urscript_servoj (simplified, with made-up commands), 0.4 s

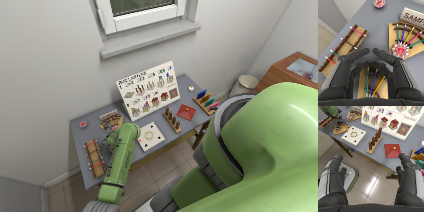R joints 88 -42 92 53 153 164 97, 253 -457 211, 63 35 -70, 48 -88 -1, 126, tips 18 -74 147, 18 74 147, -18 74 147, -18 -74 147. L joints -43 -1 40 53 109 103 -51, 527 2 59, 50 40 -77, 49 -86 -12, 6, tips 18 11 147, 18 -11 147, -18 -11 147, -18 11 147. Torso joints 752. Base. Camera 93 -44 811, 51 -34 -79, -56 -83 0
right: servoj([1.5288, -0.7247, 1.6010, 0.9244, 2.6632, 2.8612, 1.6957])
right: rq_move(0)
right: set_thumb([0.018, -0.074, 0.147])
right: set_index([0.018, 0.074, 0.147])
right: set_middle([-0.018, 0.074, 0.147])
right: set_ring([-0.018, -0.074, 0.147])
left: servoj([-0.7431, -0.0234, 0.6976, 0.9227, 1.8948, 1.7974, -0.8944])
left: rq_move(243)
left: set_thumb([0.018, 0.011, 0.147])
left: set_index([0.018, -0.011, 0.147])
left: set_middle([-0.018, -0.011, 0.147])
left: set_ring([-0.018, 0.011, 0.147])
set_torso([0.752])
set_base([0.000, 0.000, 0.0000])

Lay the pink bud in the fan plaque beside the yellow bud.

right: servoj([1.5288, -0.7241, 1.6012, 0.9232, 2.6628, 2.8614, 1.6952])
left: servoj([-0.6080, 0.1129, 0.6368, 0.8272, 1.8766, 1.8761, -0.7635])
